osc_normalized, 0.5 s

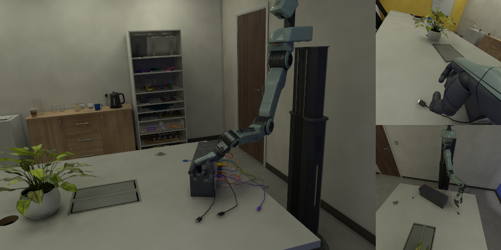R 667 348 936, 22 28 -93, 80 -60 0, 18, tips 22 30 128, 23 82 131, 8 52 90, -13 49 80. Base. Camera 927 1598 1574, -16 -95 -26, -98 18 -5

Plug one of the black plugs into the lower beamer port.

[-0.001, 0.001, -0.290, 0.000, 0.000, 0.000, 0.68, 0.000, 0.000, 0.000, 0.000, 0.000, 0.000, 0.000, 0.000, 0.000, 0.000, 0.000, 0.000, 0.000, 0.000, 0.000]
